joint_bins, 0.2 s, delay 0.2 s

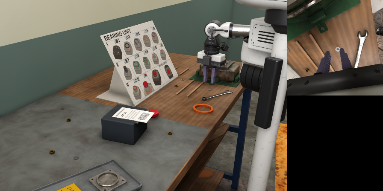R joints 90 99 -86 118 -80 89 108, 610 -212 895, 0 0 -100, -98 -19 0, 26. Torso joints 578. Base. Camera -245 845 1360, 72 -58 -38, -63 -78 0

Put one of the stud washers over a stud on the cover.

128 128 128 129 128 128 126 61 128 128 128 128
